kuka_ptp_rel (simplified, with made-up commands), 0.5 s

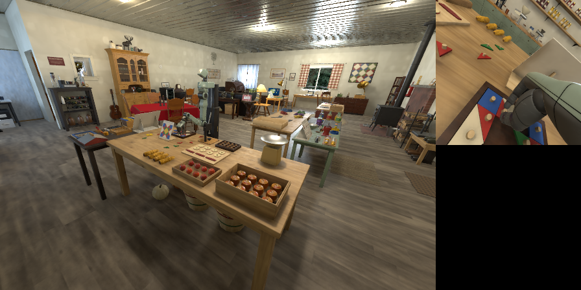R joints 6 -4 131 2 -89 -3, 509 -18 48, 1 -1 -100, 100 -3 1, 3, tips 20 39 149, 22 69 151, 8 53 80, -13 50 71. Torso joints 598. Base. Camera 1933 1595 756, -76 -53 -38, -59 81 3

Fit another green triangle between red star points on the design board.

PTP_REL {A1 -4.47, A2 4.66, A3 1.22, A4 -4.91, A5 -5.88, A6 6.14}
GRIP(10.8)
SET_thumb({thumb_x -0.2, thumb_y -2.4, thumb_z 0.0})
SET_index({index_x -0.9, index_y 7.7, index_z -1.1})
SET_middle({middle_x 0.1, middle_y 0.2, middle_z 5.7})
SET_ring({ring_x 0.0, ring_y -1.0, ring_z 7.6})
